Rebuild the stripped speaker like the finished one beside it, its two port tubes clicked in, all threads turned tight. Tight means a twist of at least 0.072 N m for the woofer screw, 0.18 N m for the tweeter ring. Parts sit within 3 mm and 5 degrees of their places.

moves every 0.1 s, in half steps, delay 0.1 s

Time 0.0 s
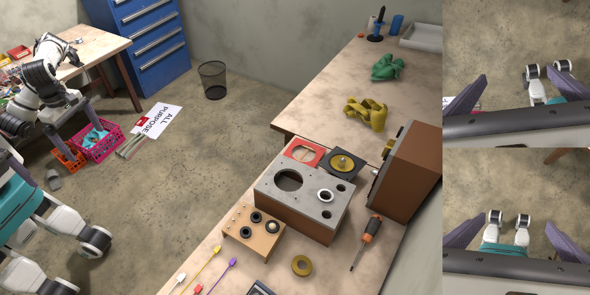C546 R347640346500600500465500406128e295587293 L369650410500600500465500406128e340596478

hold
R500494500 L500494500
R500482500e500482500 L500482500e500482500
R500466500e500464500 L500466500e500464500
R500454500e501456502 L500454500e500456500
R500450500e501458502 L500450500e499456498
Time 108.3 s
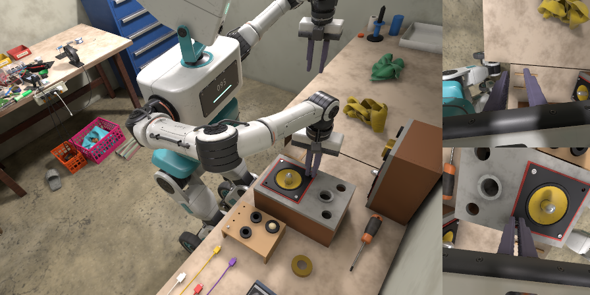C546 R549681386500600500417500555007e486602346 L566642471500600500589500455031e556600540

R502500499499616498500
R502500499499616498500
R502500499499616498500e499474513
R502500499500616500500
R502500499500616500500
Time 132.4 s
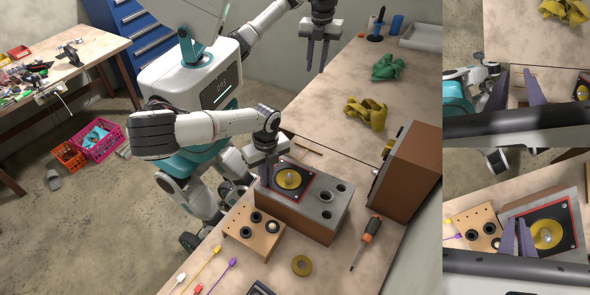C546 R513681381500600501595500530008e460581339 L566642471500600500589500455031e556601540

R502498499498616501507
R502498499500600500500
R500500500500518500500
R498500501500428500500
R498500499500390500500
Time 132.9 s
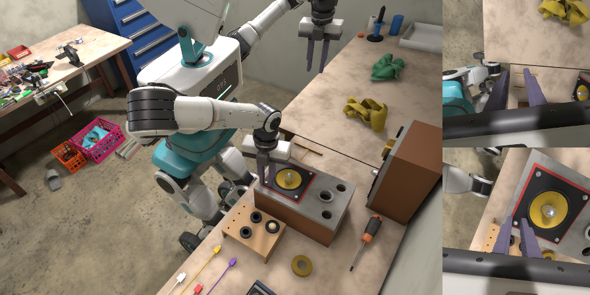C546 R513681381500600500596500472014e460574345 L566642471500600500589500455031e556600540

R499500498500384500500
R500502500500384500500e500528477
R500502500500384500500
R500500500500384500500
R502500499499384498500
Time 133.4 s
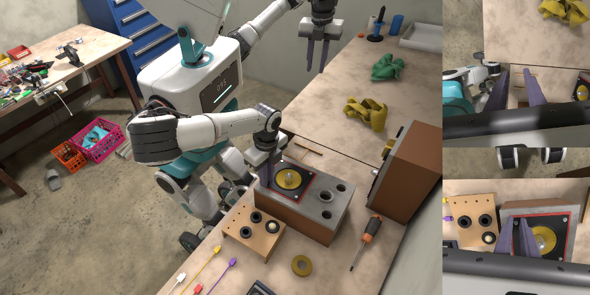C546 R513681381500600500568500574015e460583337 L566642471500600500589500455031e556600540

R500500500500384500500e500524484
R500500500500384500500
R500500500500384500500
R500500500500384500500e501522489
R500500500500384500500
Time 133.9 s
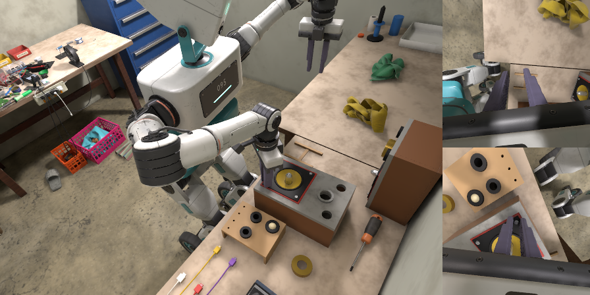C546 R513681381500600500463500593015e460591332 L566642471500600500589500455031e556600540

R500500500500384500500
R500500500500382500500e502520491
R500500500501384502500
R500500500501384502500
R500500500500384500500e500516494
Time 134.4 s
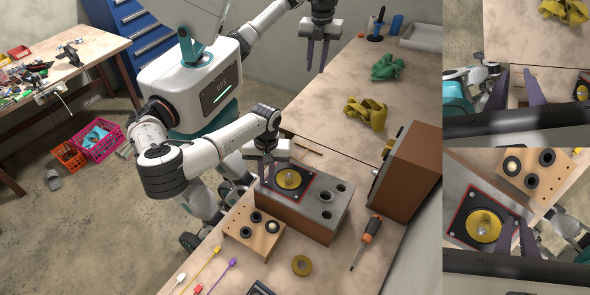C546 R513681381500600500400500508015e461597330 L566642471500600500589500455031e556600540

R500500500500384500500
R500500500500384500500
R500502500500384500500e501516496
R500502500500384500500
R501500502500382500500
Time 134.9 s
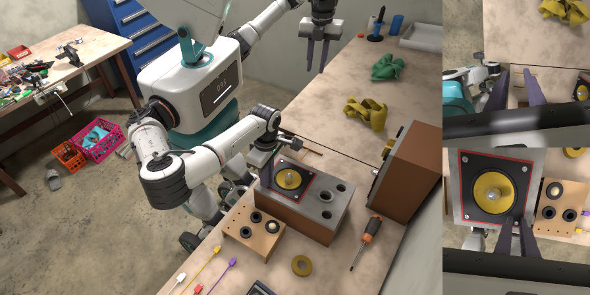C546 R513681381500600500449500414015e461602328 L566642471500600500589500455031e556600540

R500500500500384500500e504512499
R500500500500384500500
R500500500500392500485
R500500500500434500500
R500500500500478500500
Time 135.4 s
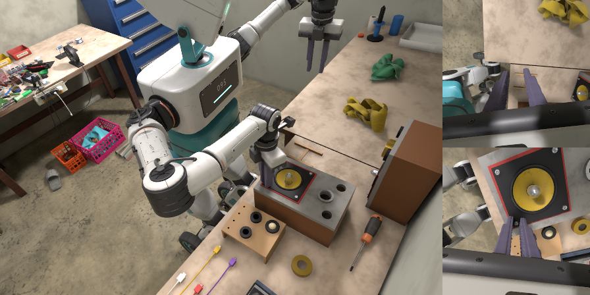C546 R513681381500600500549500413011e461607327 L566642471500600500589500455031e556600540

hold
hold
hold
R500500500500550500500e502486506
R500500500500598500500
R500500500500614500500
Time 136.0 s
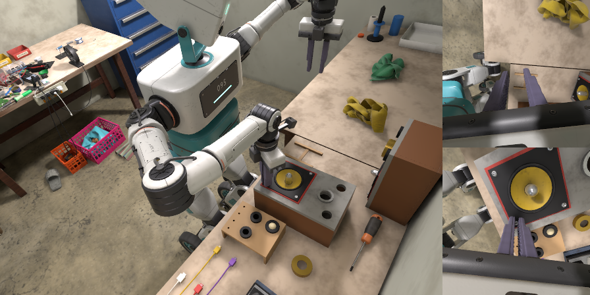C546 R513681381500600500528500404008e461606327 L566642471500600500589500455031e556600540

R500500500500616500500e500480506
R500500500500616500500
R498500501500616500500
R501500502500616500500
R501500502500616500500e502480508
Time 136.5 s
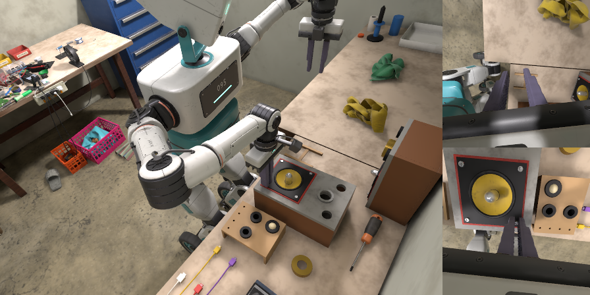C546 R513681381500600500427500432008e461602328 L567642471500600500589500455031e556600540

R501500502500616500500
R501500502500616500500
R501500502502618499500e499478511
R501500502502618499500
R503500503500616500500
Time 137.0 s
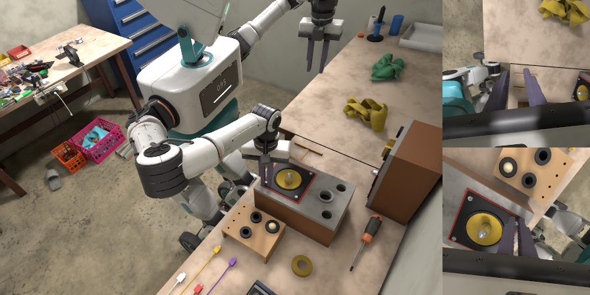C546 R513681381500600500407500537008e461596330 L566642471500600500589500455031e556600540

R502498501500616500500
R502498501499616498500e497474511
R502498501499616498500
R502498501499616498500
R504498501499616498500e498472515
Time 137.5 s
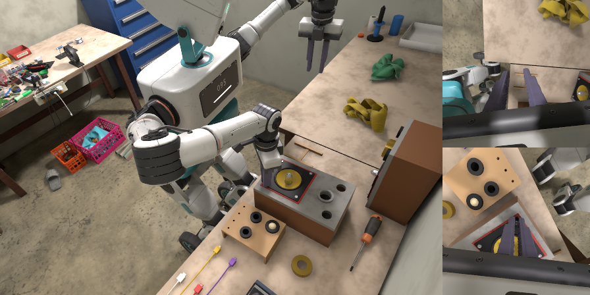C546 R513681381499600500492500600008e460591333 L566642471500600500589500455031e556600540

R504498501499616498500
R504498501499616498500
R504498499499616498500e500466523
R502498499498616501500
R502498499498616501500
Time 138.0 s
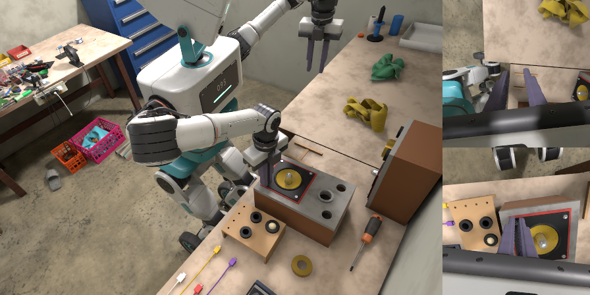C546 R513681381500600501586500551008e460583337 L566642471500600500589500455031e556600540

R502498499498616501500
R502498499500616500500
R502498499499608498510e499464535
R501498498498568501500
hold
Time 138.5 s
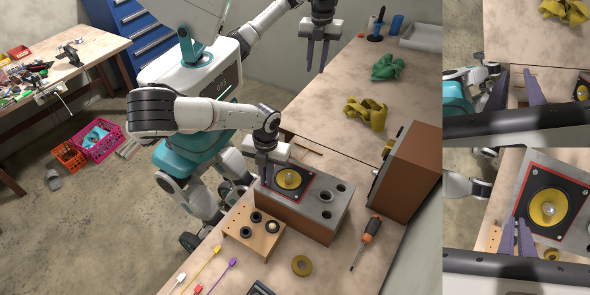C546 R513681381500600500587500451008e460574345 L566642471500600500589500455031e556600540

hold
R498500501
R498500501500500500500
hold
hold
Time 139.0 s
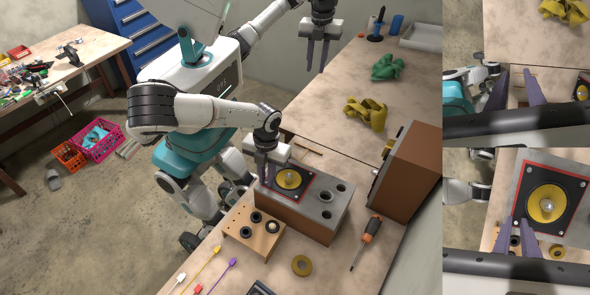C546 R513681381500600500585500447018e460573346 L566642471500600500589500455031e556600540

R500486500500496500500
R500470492500492500500
R502468460500478500500
R503476425500462500537
R505502400500452500500e456568427
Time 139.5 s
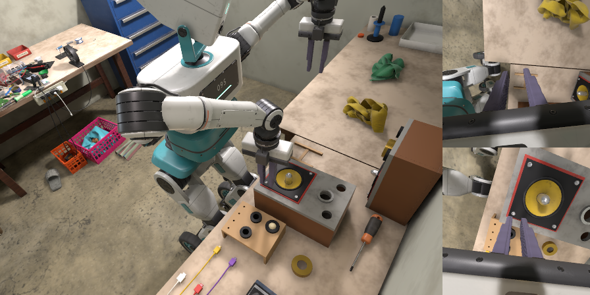C546 R513675375500600500591500459018e456573344 L566642471500600500589500455031e556600540

R505528393500448500500e462594419
R504558412500448500500e479596435
R503576441498454501500e496574460
R503566470498466499500e506544482
R502542491498478499500
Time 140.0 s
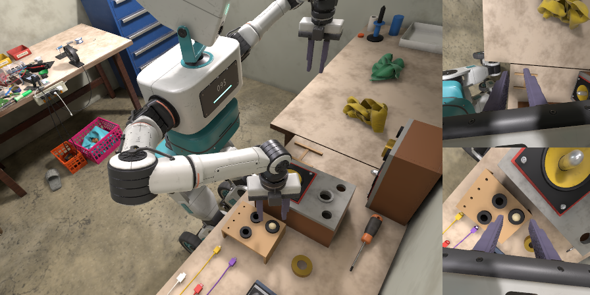C546 R514688352499600501600501503055e448595326 L566642471500600500589500455031e556600540

R500520500
R500506500500498500500
hold
hold
R499514502
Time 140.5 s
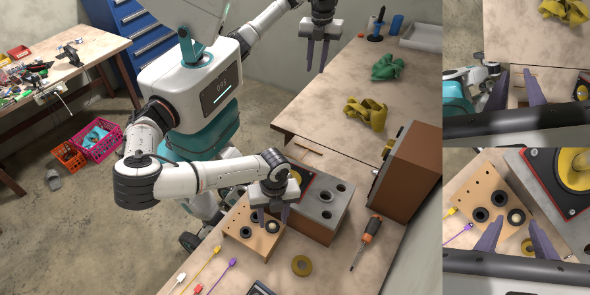C546 R514692352500600500599500510055e449598326 L566642471500600500589500455031e556600540

R499528504e507520494
R501534504e506532490
R501530502e504526493
R500518500
hold
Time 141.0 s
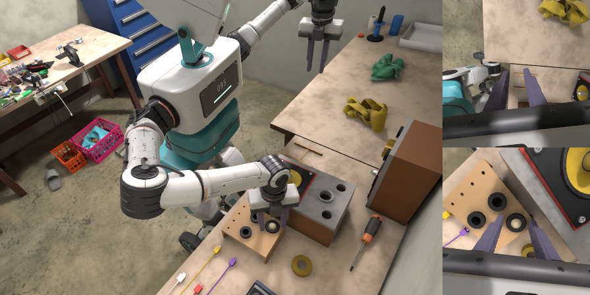C546 R514699353500600500599500510055e451603324 L566642471500600500589500455031e556601540

hold
R500500500500500500479
hold
hold
hold
hold
